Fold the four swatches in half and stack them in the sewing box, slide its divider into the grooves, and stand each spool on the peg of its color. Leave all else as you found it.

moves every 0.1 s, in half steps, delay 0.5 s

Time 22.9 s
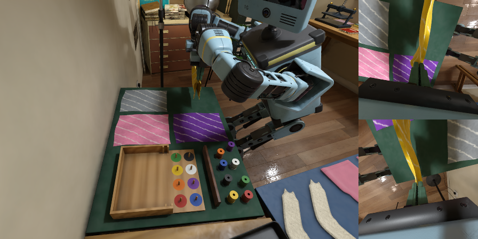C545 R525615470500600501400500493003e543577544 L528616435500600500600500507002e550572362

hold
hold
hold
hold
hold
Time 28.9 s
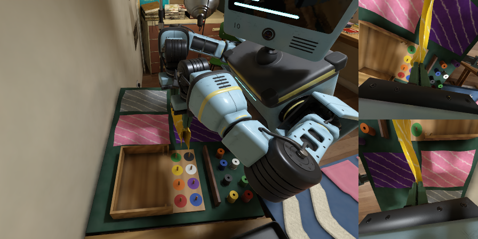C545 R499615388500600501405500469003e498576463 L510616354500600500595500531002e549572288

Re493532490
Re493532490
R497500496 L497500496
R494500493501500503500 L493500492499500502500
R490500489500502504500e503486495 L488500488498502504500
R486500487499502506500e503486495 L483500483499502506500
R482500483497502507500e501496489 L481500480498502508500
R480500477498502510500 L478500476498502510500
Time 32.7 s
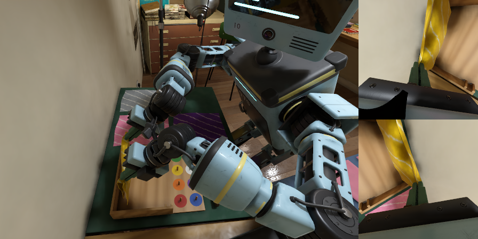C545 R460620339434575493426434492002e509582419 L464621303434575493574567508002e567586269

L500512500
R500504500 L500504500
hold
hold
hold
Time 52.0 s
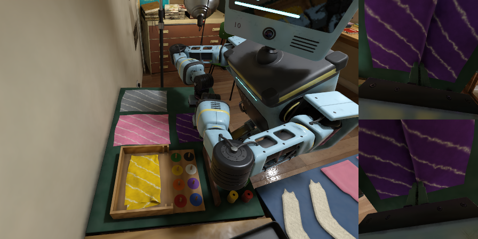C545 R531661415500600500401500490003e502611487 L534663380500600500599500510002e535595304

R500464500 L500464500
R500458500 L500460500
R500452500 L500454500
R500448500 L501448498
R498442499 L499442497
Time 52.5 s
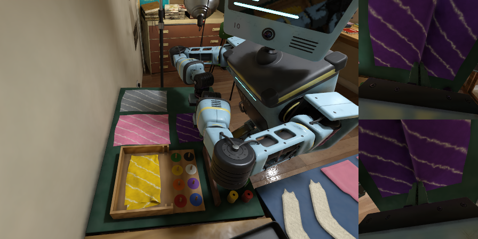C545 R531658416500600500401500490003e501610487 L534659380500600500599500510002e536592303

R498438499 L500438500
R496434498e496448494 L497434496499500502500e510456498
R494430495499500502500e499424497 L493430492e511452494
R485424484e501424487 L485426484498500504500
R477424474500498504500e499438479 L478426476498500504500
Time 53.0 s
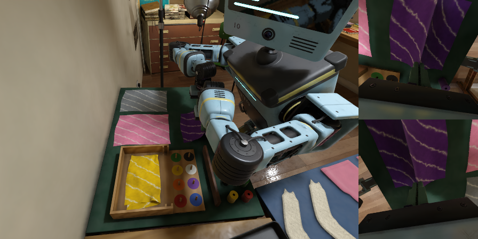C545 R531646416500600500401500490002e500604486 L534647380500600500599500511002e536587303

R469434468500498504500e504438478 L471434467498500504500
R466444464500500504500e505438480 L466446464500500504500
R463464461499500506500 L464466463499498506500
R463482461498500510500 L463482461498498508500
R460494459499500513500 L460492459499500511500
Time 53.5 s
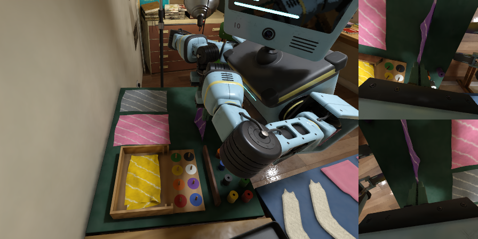C545 R528625412498600500401498489002e499585482 L531626376497600500599503510002e541573300

R454496456499500513500 L457494455499500513500
R451496453499500513500 L454496452498500514500
R449496449499500513500 L449496449499500513500
R446498446498500514500 L445496448499500513500
R445498443498500514500e502490459 L444496445499500513500e522508473
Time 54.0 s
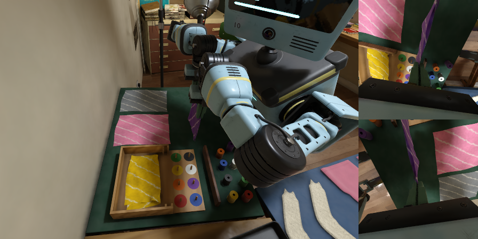C545 R520616403492600499401492489002e500576477 L522617367492600499599508511002e545571294

R443498442498500514500e503488455 L443498442499500513500e524506473
R442496440498500514500e504492453 L444496441498500514500e523504475
R442498440499500513500e503498451 L442496440498500514500
R442498440499500513500e505498452 L441496442499500513500
R442500440498500514500e507498452 L443498442499500513500
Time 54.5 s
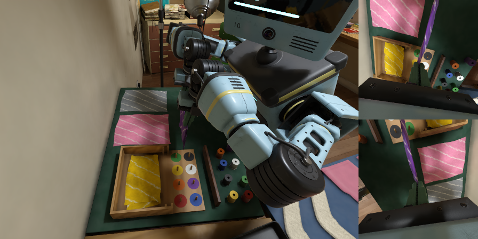C545 R506615390481598498402481489002e499575466 L508616354481598498597520511002e550574286

R444498441498500514500e509496447 L446498441499500513500
R447498440497500516500e510500450 L447498440499500515500
R447498438496500518500e514496447 L447498440498500519500
R447500433497500521500 L448500436497498521500
R445500428495498524500 L446500431498500523500
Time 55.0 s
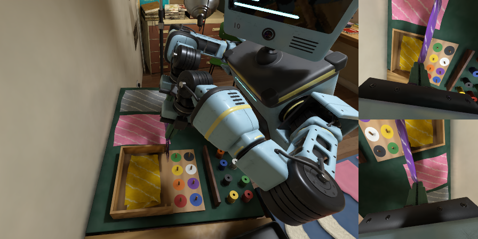C545 R489614372469595497406469489002e500573450 L491615336468595496594532510002e557576279

R446504426497498525500 L445502428498500523500
R447506429497500525500 L447504429498500523500
R451506439497500525500 L451506439497500525500
R455508450495500524500e518528453 L456508453498500523500
R462512467497500521500e509538471 L464510472497500521500
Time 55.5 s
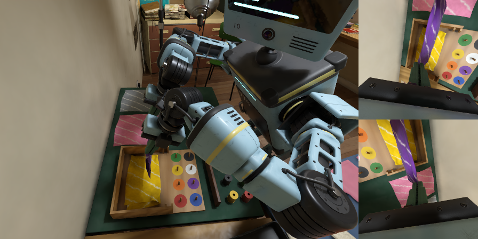C545 R476614357455589495411455490002e503573438 L478615321455589495589545510002e561579275

R471516482497498516500 L472514485497500516500
R479524492499498513500 L478524494499500513500
R484534497498500508500 L483530499500500509500e501512498
R487538499499500506500 L487536499
R489536499 L489534499500500504500
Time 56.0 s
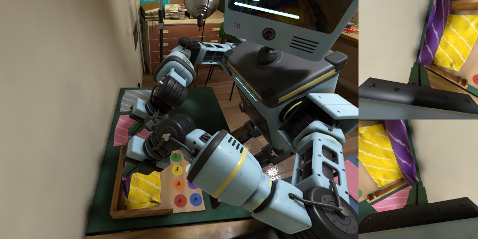C545 R463616340437578494423437492002e509577421 L465617304437578493577563508002e566586270

R494530499498500504500 L493530501
R496524500 L496524500
R497514501 L498514499499500502500
hold
hold
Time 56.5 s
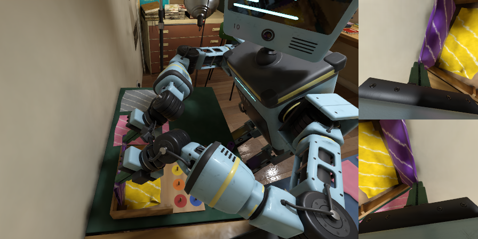C545 R458624339431572492429430492002e509585419 L460625303431572493571570508002e566591270

hold
hold
hold
hold
hold
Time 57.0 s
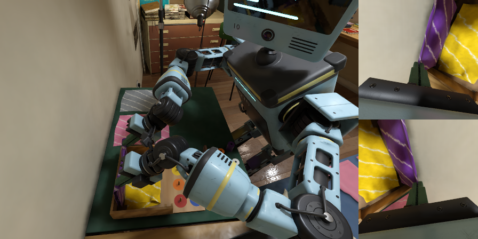C545 R457628339430571492429430492002e508587420 L459629303430571492570571507002e566592270

hold
hold
hold
hold
hold
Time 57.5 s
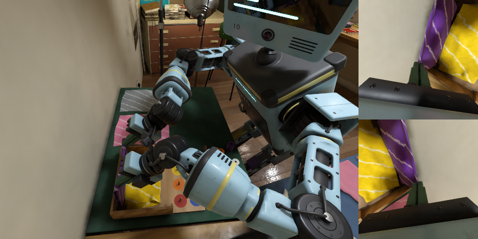C545 R457628339430571492429430492002e508587420 L460629303430571492570571507002e566592270

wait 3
R498504499 L498504499
R496510498501500503500 L496510500
R496516498 L496516500501500503500
R498518499 L498518499
R504520502 L504522500
R510522502 L510522502
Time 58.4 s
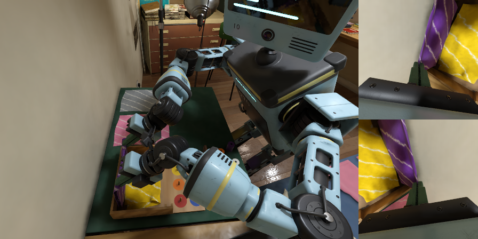C545 R457628339430571492429430492002e508587420 L459629303430571492570571507002e566592270

R519522502499500497500 L519522502500500496500
R527522504501500494500 L528522502501500494500
R531522504502500492500e498502504 L530522503502500492500
R530522503501500489500e498502504 L530524503501498489500
R528524502501500489500 L527524504501500489500
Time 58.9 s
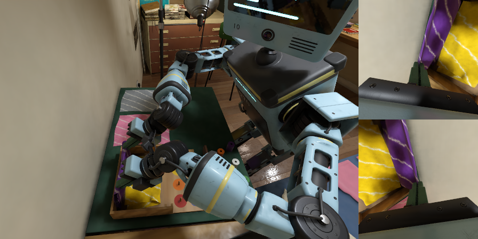C545 R457632339429570492430429492002e508589419 L459634303429570493570571508002e566595270

R527526504501500489500 L527526504501500489500
R528522502502500490500 L526522501501500489500
R525522503502500490500 L528522502501500489500
R526524501501500489500 L526522501502500492500
R527524504500500491500 L525524503502500492500
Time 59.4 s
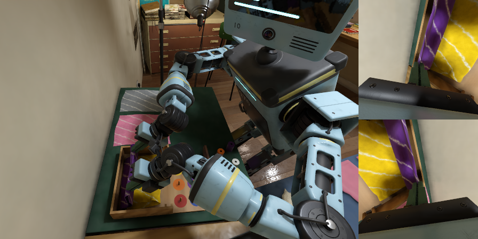C545 R465639340435576492425435492002e508592421 L467640304435576493575566508002e569596268

R527524504502500492500 L527524504502500490500
R525524503502500492500 L527524504500500491500
R526522501502500492500 L525524503499500493500
R525522503501500494500 L525522503501500494500e509498495
R525522503501500494500 L525522503501500494500
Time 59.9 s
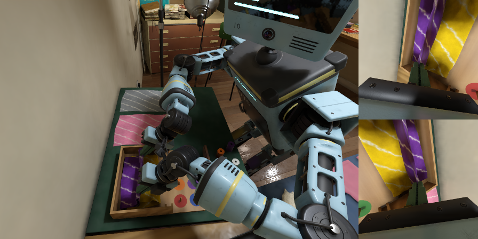C545 R472645340442581493419442491002e507595421 L474647304442581494580559509002e571597266

R524522505501502494500 L523520502501500494500
R521518503 L522518501501500494500
R517514501500500496500e500500500 L517514501
R513510501 L513512501501500498500
R508506502501500498500 L508508502501500498500
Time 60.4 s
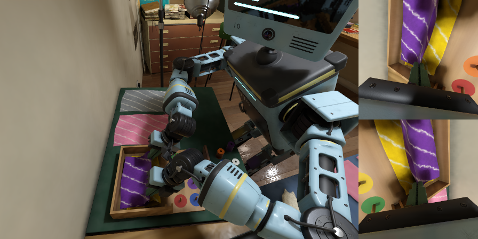C545 R479651341447584494416446490002e507598422 L481652305447584494584554509002e573598266

hold
R503502499
L500500500
R500500500
R500498500500500500515 L500500500500500500512
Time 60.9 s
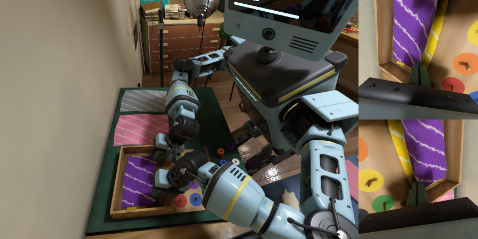C545 R483655342450586494414450491002e507599422 L486656306450586494586550510002e576599265

R500496500500500500512 L502498501
R502494501500500500512 L503494499500500500509
R502492501 L503490499
R504490500 L506490501
R511484501501500498500 L510484502501500498500
R517476501500500496505 L516476503500500496505
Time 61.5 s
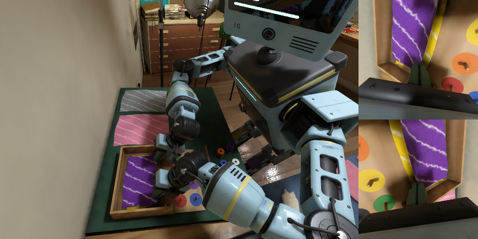C545 R484655342450587495414450491008e507599422 L486656306450586494586550510011e576599265

R519466502500500491500 L519466502500500491500
R516458503501500487504 L517458501501500487504
R514456502502500481500 L515456501502500481500
R513456500502500477505 L511458501502500477505
R509458500503500475500 L509458500501500474500
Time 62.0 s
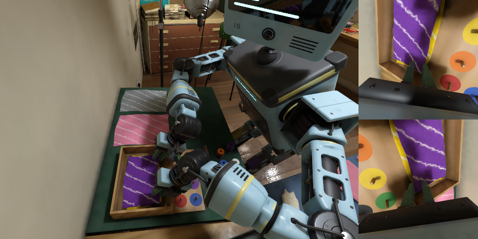C545 R485653342451587495414450491020e507598422 L487654306450587495586550510020e577598264

R509460500503500475504 L508460502503500475504
R506468501503500479500 L506468501503500479500
R504476500501500483500 L504476500501500483500e481478511
R503488499 L503488499
hold
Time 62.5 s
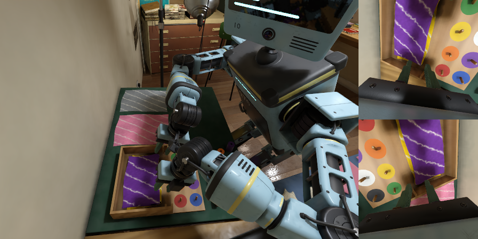C545 R490641342465594496407465490034e507593422 L492642306465594496593535510034e574591265

L502502501
R500500500 L500500500
R498500504 L499500502
R495500515501500498500 L496500514501500498500
R491500529 L491500529
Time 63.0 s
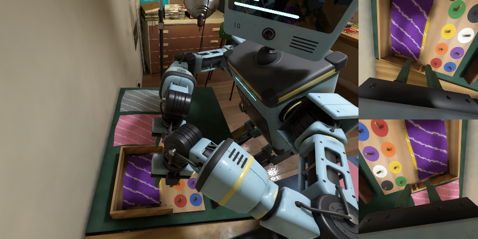C545 R491634342480598497403479490038e508591420 L493635306479598497597521511038e570587268

R484502548500500496500e476498542 L484500548500500496500
R479502563501500494500 L479502563501500494500
R473500576502500492500 L474502574502500492500
R473502582502500490500 L473502582500500491500
R470502583500500491500 L470500583500500491500e434490560
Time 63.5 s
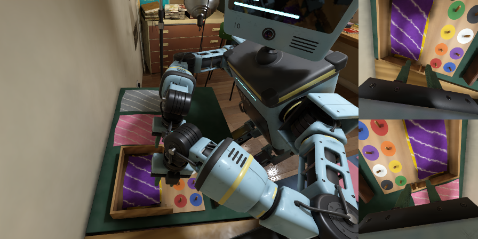C545 R490634344480598498403480489038e506591423 L493635308480598498597520511038e568587269

R468502582500500491500 L468500582502500492500e440488562
R470502579502500490500 L468500578502500492500
R470502574502500490500 L469502576502500492500
R468506573502500492500 L468506573502500492500
R466506572501500494500e495500562 L465506570501500494500
